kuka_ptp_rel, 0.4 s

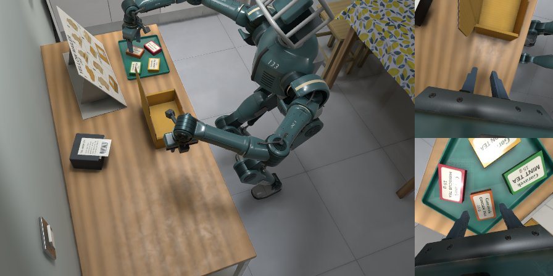R joints 100 50 -106 57 -80 87 -134, 563 -441 860, 0 0 -100, 64 77 0, 68. L joints 101 41 -83 69 -75 97 -60, 561 242 981, 3 -26 -97, -100 1 -4, 30. Torso joints 272. Base. Camera 770 920 2120, -24 -50 -83, -94 34 6

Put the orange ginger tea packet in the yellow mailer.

R: PTP_REL {A1 -3.47, A2 -0.53, A3 -1.65, A4 -0.80, A5 0.72, A6 -4.69, A7 -0.74}
L: PTP_REL {A1 -0.03, A2 0.03, A3 0.00, A4 0.05, A5 -0.01, A6 -0.04, A7 0.01}
